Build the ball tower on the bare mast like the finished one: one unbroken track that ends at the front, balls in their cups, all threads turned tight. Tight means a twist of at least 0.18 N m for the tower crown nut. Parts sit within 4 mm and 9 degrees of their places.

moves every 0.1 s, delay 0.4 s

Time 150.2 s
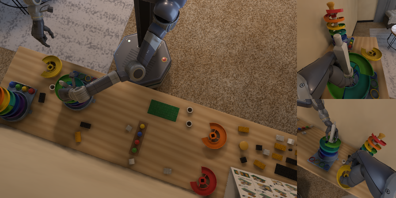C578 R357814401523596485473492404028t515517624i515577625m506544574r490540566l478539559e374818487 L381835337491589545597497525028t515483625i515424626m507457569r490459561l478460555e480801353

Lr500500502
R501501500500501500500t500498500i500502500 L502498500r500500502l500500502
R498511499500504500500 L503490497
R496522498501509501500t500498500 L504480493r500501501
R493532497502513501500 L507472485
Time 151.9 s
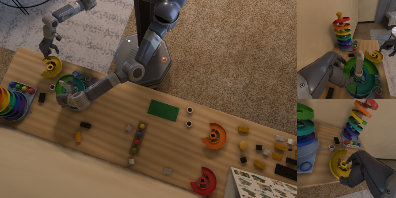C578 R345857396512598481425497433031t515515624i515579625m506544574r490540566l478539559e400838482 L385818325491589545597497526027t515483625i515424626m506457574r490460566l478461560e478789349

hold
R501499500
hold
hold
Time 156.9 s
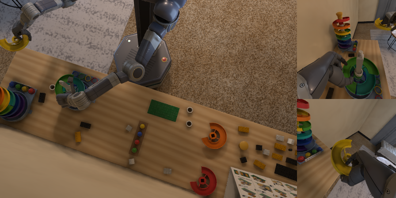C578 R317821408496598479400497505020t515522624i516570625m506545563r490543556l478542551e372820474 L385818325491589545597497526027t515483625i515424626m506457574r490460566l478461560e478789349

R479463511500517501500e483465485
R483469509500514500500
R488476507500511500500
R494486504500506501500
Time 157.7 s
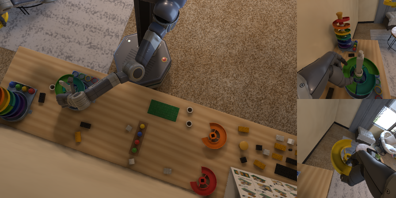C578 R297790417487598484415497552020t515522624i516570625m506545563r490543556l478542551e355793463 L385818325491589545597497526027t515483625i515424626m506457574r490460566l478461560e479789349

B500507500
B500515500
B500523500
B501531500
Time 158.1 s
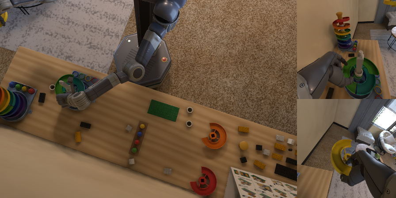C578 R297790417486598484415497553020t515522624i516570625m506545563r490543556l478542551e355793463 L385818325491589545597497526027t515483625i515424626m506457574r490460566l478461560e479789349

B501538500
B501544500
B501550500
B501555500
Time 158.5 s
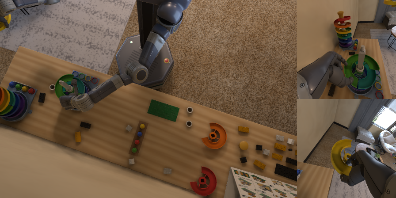C578 R303790413486598484415497553020t515522624i516570625m506545563r490543556l478542551e360793460 L392818321491589545597497525027t515483625i515424626m506457574r490460566l478461560e484789346

B501559500
B501563501
B501566501
B501568500
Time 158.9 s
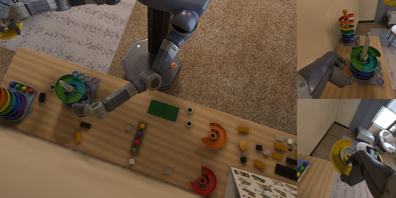C578 R321790403486598484415497553020t515522624i516570625m506545563r490543556l478542551e377793450 L409818311491589545597497526027t515483625i515424626m506457574r490460566l478461560e501790336

B501569500
B501570500
B501569500
B501567500
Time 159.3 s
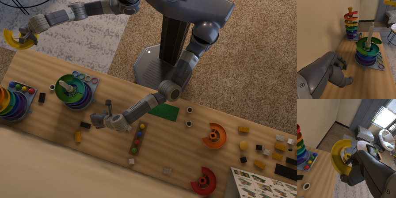C578 R346790388486598484415497552020t515522624i516570625m506545563r490543556l478542551e401793436 L435818296491589545597497526027t515483625i515424626m506457574r490460566l478461560e525789322

R501499501 B501564501
Rt503520495 B501561501
B501557500
B501552500
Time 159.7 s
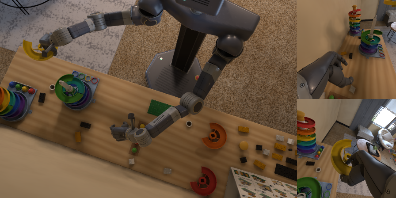C578 R373790372486598484415497553020t515522624i516570625m506545563r490543556l478542551e428793420 L461818281491589545597497526027t515483625i515424626m506457574r490460566l478461560e551789307

B501546500
B500540500
B500533500
B501526500
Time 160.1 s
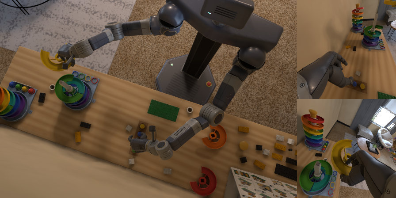C578 R396790359486598484415497552020t516522624i516570625m506545563r490543556l478542551e452793406 L485818267490589545597497526027t515483625i515424626m506457574r490460566l478461560e575789293

B501519500
B500511500
hold
hold
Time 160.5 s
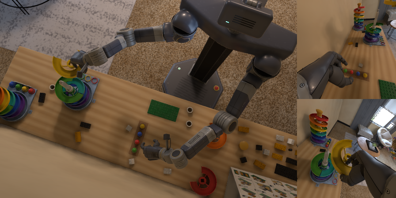C578 R410790351486598484415497552020t516522624i516570625m506545563r490543556l478542551e468793397 L498818259490589545597497526027t515483625i515424626m506457574r490460566l478461560e591789284

hold
hold
hold
hold
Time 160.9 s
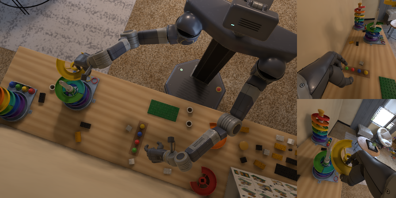C578 R414790348486598484415497552020t516522624i516570625m506545563r490543556l478542551e472793394 L503818256490589545597497526027t515483625i515424626m506457574r490460566l478461560e596789281

hold
hold
R501499501
hold
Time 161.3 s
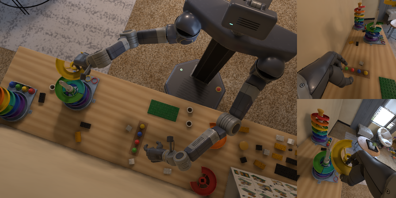C578 R414790348486598484415497552020t516522624i516570625m506545563r490543556l478542551e472793394 L502818257491589545597497526027t515483625i515424626m506457574r490460566l478461560e596789281

hold
hold
hold
R500499499
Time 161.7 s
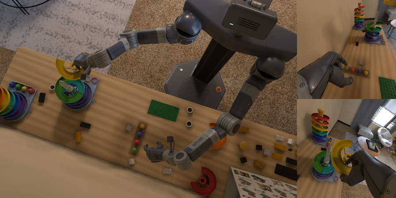C578 R414790348486598484415497552020t516522624i516570625m506545563r490543556l478542551e472793394 L502818257491589545597497526027t515483625i515424626m506457574r490460566l478461560e596789281

R490499489
R479500478
R474500472499499500500
R474500471t501520495
R478500476
R484499482
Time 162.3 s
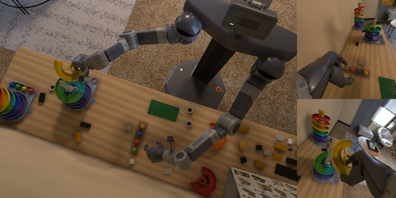C578 R412790346486598484415497552020t516522624i516570625m506545563r490543556l478542551e472792392 L503818257491589545597497526027t515483625i515424626m506457574r490460566l478461560e596789281

R489498488
R492498492
R495499494
R497499495
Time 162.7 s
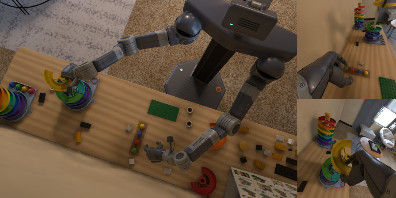C578 R399791333487598483414498552020t516522624i516570625m506545563r490543556l478542551e471784381 L502818256491589545597497526027t515483625i515424626m506457574r490460566l478461560e596789281

R499502497
R501506500
R502509501
R502509501
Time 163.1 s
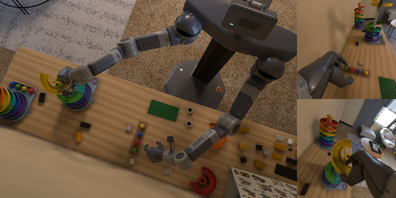C578 R395791330487598483414498552020t516522624i516570625m506545563r490543556l478542551e472780376 L503818257491589545597497526027t515483625i515424626m506457574r490460566l478461560e596789281

R502509501e500504504
R502509501
R502508501
R502508500
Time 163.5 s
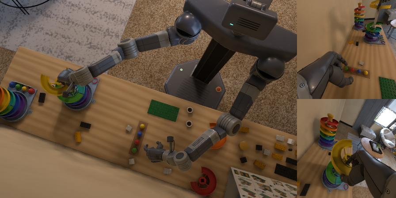C578 R395794329487598483414498552020t516522624i516570625m506545563r490543556l478542551e472782376 L503818257491589545597497526027t515483625i515424626m506457574r490460566l478461560e596789281

R501508501
R502508501
R502504500
hold
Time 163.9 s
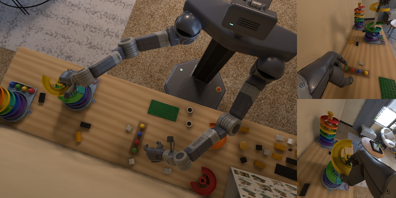C578 R395799329487598483414498552020t516522624i516570625m506545563r490543556l478542551e472784378 L503818257491589545597497526027t515483625i515424626m506457574r490460566l478461560e596789281

hold
hold
hold
hold
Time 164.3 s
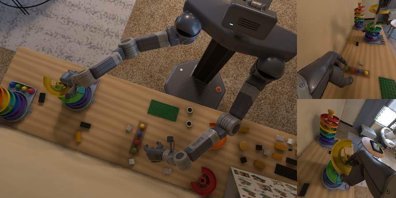C578 R395802329487598483414498552020t516523624i516570625m506545563r490543556l478542551e472786378 L502818257491589545597497526027t515483625i515424626m506457574r490460566l478461560e596789281

hold
R503498500
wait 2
R503512500
R503527501
R502537501499500500500
R502540500
R502536500
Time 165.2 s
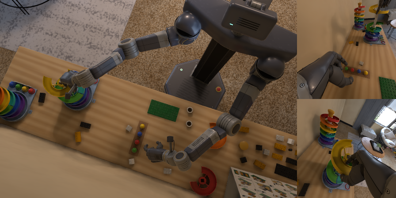C578 R395802329487598483414497552020t516523624i516570626m506545563r490543556l478542551e472786378 L502818257491589545597497526027t515483625i515424626m506457574r490460566l478461560e596790281

R502530500
R502522500
R503515501
R503507501
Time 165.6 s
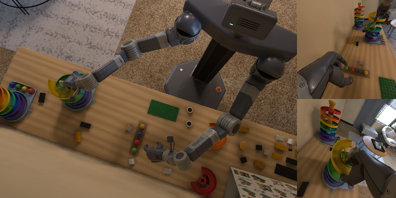C578 R395817329487597482414498552019t516523624i516571626m506545563r490543556l478542551e474796380 L502818257491589545597497526027t515483625i515424626m506457574r490460566l478461560e596790281

R502501500
R502499500
hold
Rt500514497i501484496
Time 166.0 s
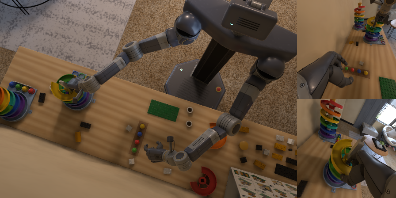C578 R395828329486597482414498552019t516523624i516571626m506545563r490543556l478542551e477801381 L502818257491589545597497526027t515483625i515424626m506457574r490460566l478461560e596789281

Rt500505499i500495499
R503499500t500499500i500501500
Rt501498500i501502500
Rt501496500i501502500
Rt500495500i500503500
Ri499503500m500499505r500498504l501498503
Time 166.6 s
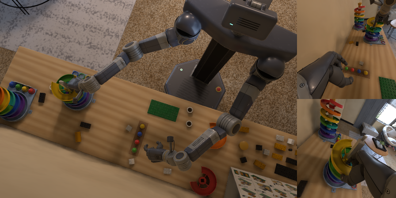C578 R395828329486597482414498552020t515523624i515571626m506545563r490543556l478542551e477802381 L502818257491589545597497526027t515483625i515424626m506457574r490460566l478461560e596789281

Rm500498507l500499503
Rt499499500m500499509r500498507l501498505
Rm500500506r500500504l500499503
R501498501m500501504r500500502
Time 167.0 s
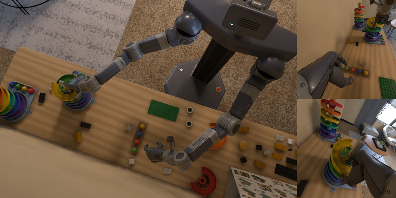C578 R395828329487597482414498552025t516520624i516575626m506545563r490543556l478542551e477802381 L503818257491589545597497526027t515483625i515424626m506457574r490460566l478461560e596789281

Rm500500502r500500502l500500502
Rm500500502r500500502
hold
Rr500500502l501500502
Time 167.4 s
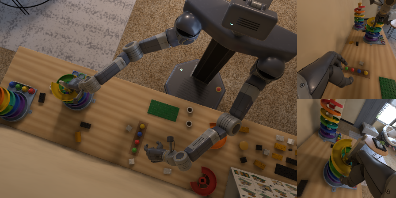C578 R395828329487597482414498552028t515517624i515577626m506543572r490541562l478540556e477802381 L503818257491589545597497526027t515483625i515424626m506457574r490460566l478461560e596789281

R502494500
R503484500e496490499
R510475496r500499501
R521470490l500499501
R534475485500498500500
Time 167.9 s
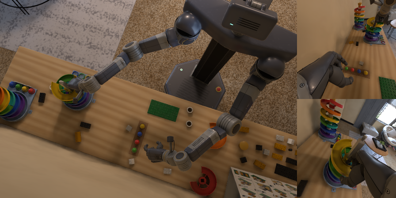C578 R395828329487597482414498552028t515517624i515577626m506543574r490541564l478540558e477802381 L503818257491589545597497526027t515483625i515424626m506457574r490460566l478461560e596789281

R545488485499495500500
R550502488498492500500e508522509
R551510491498491501500
R551513492498490500500
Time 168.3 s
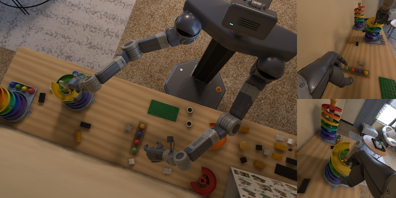C578 R399819327486597482414498552028t515517624i515577626m506543574r490540566l479539559e476799380 L502818257491589545597497526027t515483625i515424626m506457574r490460566l478461560e596789281

R551515491498490500500 L502499501
R551516491498490500500e516525508
R551516492498490500500e516522508
R551516492497490499500e518522507
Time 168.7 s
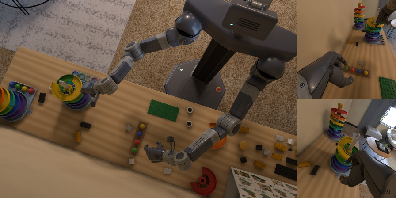C578 R420818320487597478410498543028t515517624i515577626m506543574r490540566l479539560e479808383 L503818257491589545597497526027t515483625i515424626m506457574r490460566l478461560e596789281

R551516492497490499500e519521505
R550515492498490500500e519519504
R550515492498490500500e519518503
R550515491498490499500e520517503
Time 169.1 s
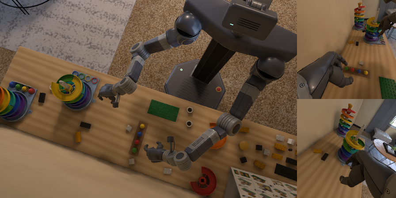C578 R442825316490596473404498528028t515517624i515577626m506543574r490540566l479539560e486819387 L503818257491589545597497526027t515483625i515424626m506457574r490460566l478461560e596789281

R550515491498490499500e520516503
R550515492498490499500e521515503
R550515492497490499500e521515503
R550515491497490500500e520513503
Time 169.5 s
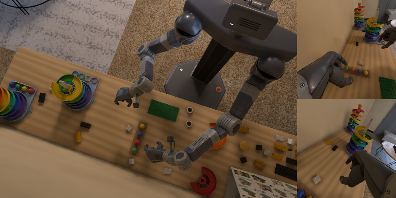C578 R464832312495595468401499513028t515517624i515577626m506543574r490540566l479539560e495828390 L503818257491589545597497526027t515483625i515424626m506457574r490460566l478461560e596789281

R549516491498490500500e520511502
R550516491498490499500e520510502
R550515492498490499500e519509502
R549515492498490499500e518508502
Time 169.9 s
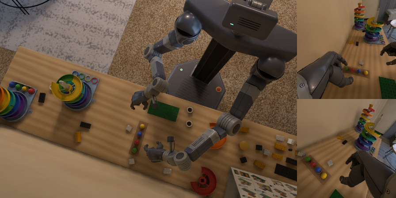C578 R487839308501593464400500498028t515517624i515577626m506543574r490540566l479539560e505835391 L503818257491589545597497526027t515483625i515424626m506457574r490460566l478461560e596789281

R549515492497490498500e516507501
R549515492497490498500e514505500
R549516491498490499500e512504498
R550516491498490499500e511503495
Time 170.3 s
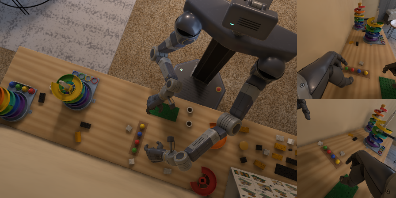C578 R509846304507592462401500483028t515517624i515577626m506543574r490540566l479539560e514840392 L503818257491589545597497526027t515483625i515424626m506457574r490460566l478461560e596789281

R550515492498490499500e509503494
R548515492498490499500e508502492
R546515492498490498500e507502490
R539512493498492498500e505501489
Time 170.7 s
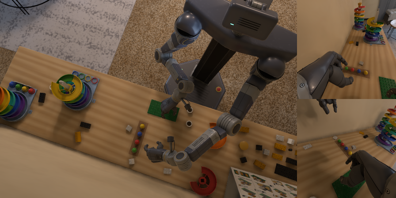C578 R531853299515591460405501468028t515517624i515577626m506543574r490540566l479539560e521843392 L503818257491589545597497526027t515483625i515424626m506457574r490460566l478461560e596789281

R529508495498494499500e502500490
R518505498499496499500e501499493
R509502499
hold
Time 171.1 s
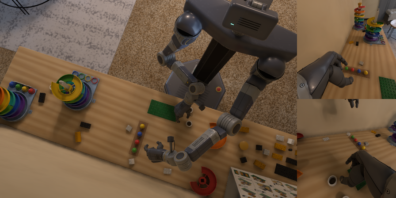C578 R553860295522589461411502454028t515517624i515577626m506543574r490540566l479539560e525844389 L503818257491589545597497526027t515483625i515424626m506457574r490460566l478461560e596789281

R501500501
hold
hold
hold
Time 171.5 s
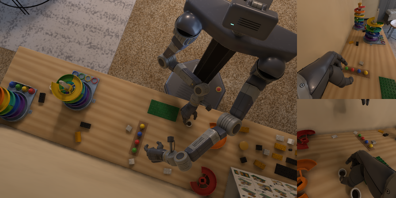C578 R562863294526588461414502448028t515517624i515577626m506543574r490540566l479539560e526844386 L503818256490589545597497526027t515483625i515424626m506457574r490460566l478461560e596789281

hold
hold
R499500500
hold
R500500501
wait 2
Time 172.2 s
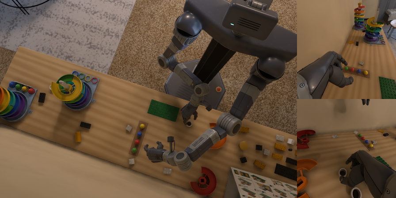C578 R562863294526588461414503449028t515517624i515577626m506543574r490540566l479539560e526844386 L503818256490589545597497526027t515483625i515424626m506457574r490460566l478461560e596789281

R501513498t500497500i500503499
R501526495
R500527497i500502500e501501506
R500522499
R500517500
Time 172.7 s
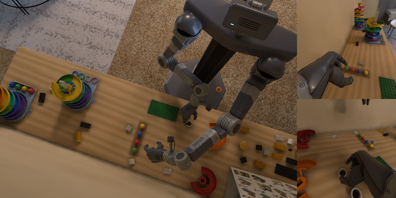C578 R562863293526588461414503449028t515517624i515577626m506543574r490540566l479539560e526844386 L503818256490589545597497526027t515483625i515424626m506457574r490460566l478461560e596789281

R501512500
R501506501
hold
R500500501
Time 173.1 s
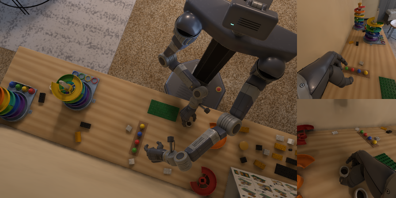C578 R562873292526588461414503449032t515515624i515580625m506543574r490540566l479539560e527844389 L503818256490589545597497526027t515483625i515424626m506457574r490460566l478461560e596789281

hold
Rt500505500i500496500
Rt500506500i500495500
Ri500495500
